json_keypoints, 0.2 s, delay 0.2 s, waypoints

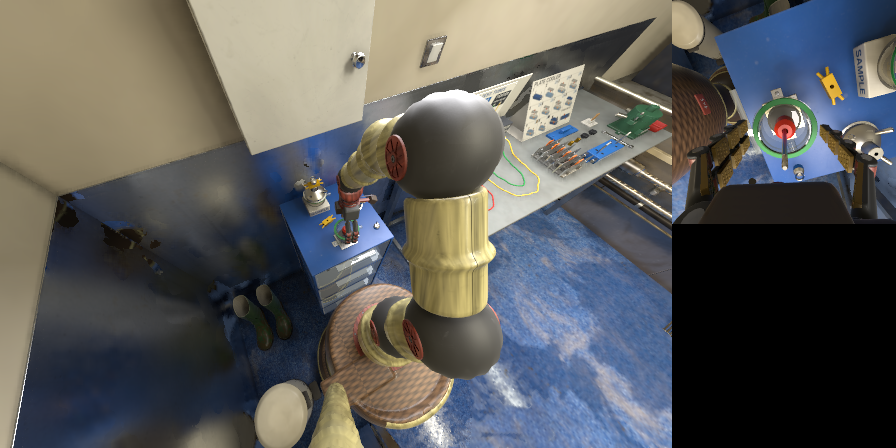R 417 -84 97, 0 0 -100, 97 -26 0, 110. Camera 37 160 854, 47 -24 -85, -45 -89 0
{"arm": {"points": [416.7, -83.8, 217.2, 354.1, -67.0, 97.2, 479.4, -100.8, 97.2]}}

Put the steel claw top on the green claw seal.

{"arm": {"points": [442.0, -131.9, 266.6, 398.0, -109.9, 147.7, 488.7, -129.8, 146.7]}}
